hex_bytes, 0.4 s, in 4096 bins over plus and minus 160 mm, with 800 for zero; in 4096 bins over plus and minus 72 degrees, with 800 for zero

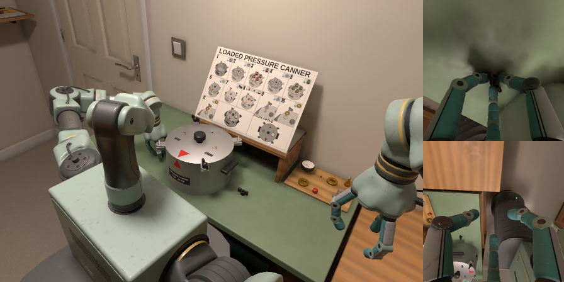R 300 443 350, 0 100 0, -90 0 -44, 59, tips 0 -38 146, 32 19 146, -32 19 146. L -189 755 978, 10 99 2, 71 -8 70, 19, tips 0 19 147, 14 -9 147, -14 -8 147. Base. Camera 771, 2 57 82, 100 -4 0

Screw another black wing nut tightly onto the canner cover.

8008008008008008009588008008008008008008008008007FE817776800800800E7D8007DE7F57CC8227EF81F8167F2800800800
